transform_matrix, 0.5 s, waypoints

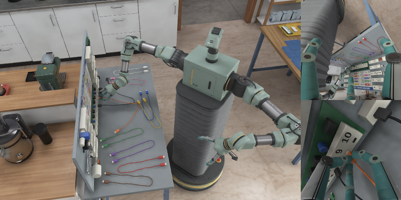R 349 -693 94, 56 -55 -62, -44 44 -78, 5, tips 0 -4 140, 14 3 144, -13 3 144. L 383 230 286, -2 -53 -85, 88 39 -27, 142, tips 0 82 147, 71 -41 147, -71 -41 147. Base. Camera 1120 437 1491, -51 -43 -74, -61 79 -4
right matrix: -0.701 -0.444 0.558 0.349 -0.713 0.439 -0.547 -0.693 -0.002 -0.781 -0.624 0.094; gripper: 0.005; thumb: 0.000 -0.004 0.140; index: 0.014 0.003 0.144; middle: -0.013 0.003 0.144
left matrix: -0.474 0.880 -0.024 0.383 0.753 0.391 -0.529 0.230 -0.457 -0.269 -0.848 0.286; gripper: 0.142; thumb: 0.000 0.082 0.147; index: 0.071 -0.041 0.147; middle: -0.071 -0.041 0.147
base: 0.000 0.000 0.000

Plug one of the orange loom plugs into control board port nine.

right matrix: -0.701 -0.445 0.557 0.354 -0.713 0.440 -0.546 -0.698 -0.002 -0.780 -0.626 0.095; gripper: 0.013; thumb: 0.000 0.001 0.137; index: -0.020 -0.006 0.118; middle: 0.022 -0.006 0.117
